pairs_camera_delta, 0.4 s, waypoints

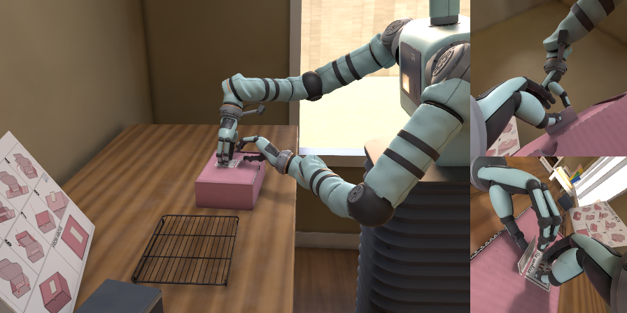R -21 7 1328, -2 93 37, -35 35 -87, 25, tips 13 20 104, 18 57 105, 3 58 105. L 24 -12 1310, -74 21 63, 46 85 26, 19, tips 12 -22 105, 18 -53 105, 3 -53 105. Base. Camera 1378, -3 -93 -37

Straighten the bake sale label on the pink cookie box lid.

R: position x=+0 y=+7 z=+4 rotation rx=+0.5 ry=+0.3 rz=-0.4 grip=-1 thumb thumb_x=+0 thumb_y=+1 thumb_z=+0 index index_x=+0 index_y=+2 index_z=+1 middle middle_x=+0 middle_y=+0 middle_z=+0 | L: position x=+12 y=-1 z=-3 rotation rx=+0.0 ry=-0.1 rz=-0.1 grip=-10 thumb thumb_x=+2 thumb_y=-10 thumb_z=-2 index index_x=+0 index_y=+0 index_z=+0 middle middle_x=+0 middle_y=+0 middle_z=+0 | base forward=+0 left=+1 turn_left=+0.0
